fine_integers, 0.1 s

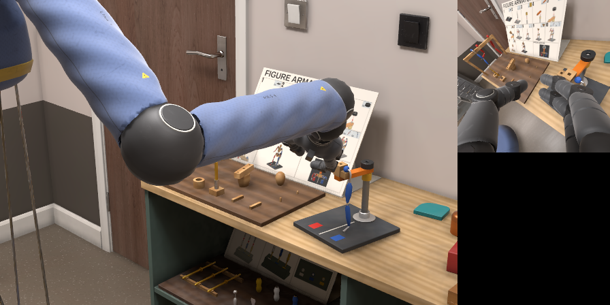R 608 -569 214, 63 52 -58, 37 -86 -37, 22, tips 0 -23 176, 15 21 178, -15 21 178. Base. Camera -782 -1385 825, 75 56 -35, 60 -80 -1
60752,-56933,21362,-24013,-2644,-10522,2172,0,-2297,17647,1517,2128,17837,-1517,2124,17812,0,0,0

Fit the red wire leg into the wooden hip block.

60767,-57002,21311,-24015,-2631,-10521,2198,0,-2300,17644,1517,2189,17784,-1517,2184,17820,744,5551,13
